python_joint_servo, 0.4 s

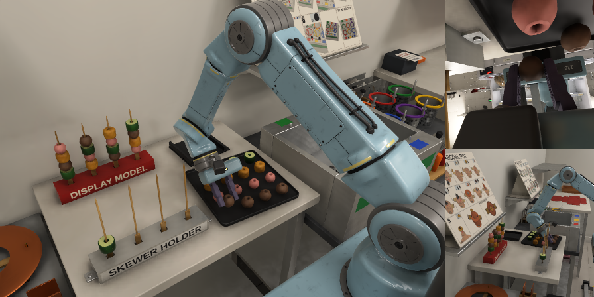R joints -10 51 2 102 -16 78 -15, 445 100 53, -64 0 -76, 0 -100 0, 29. Torso joints 575. Base. Camera -94 481 669, 67 -47 -57, -57 -82 0
arm.servo_j([-0.173, 0.890, 0.030, 1.787, -0.272, 1.367, -0.270])
arm.gripper.move(0.029)
torso.move(0.575)
base.move(0.000, 0.000, 0.000)

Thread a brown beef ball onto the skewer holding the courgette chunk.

arm.servo_j([-0.185, 0.740, 0.050, 1.714, -0.378, 1.649, -0.327])
arm.gripper.move(0.023)
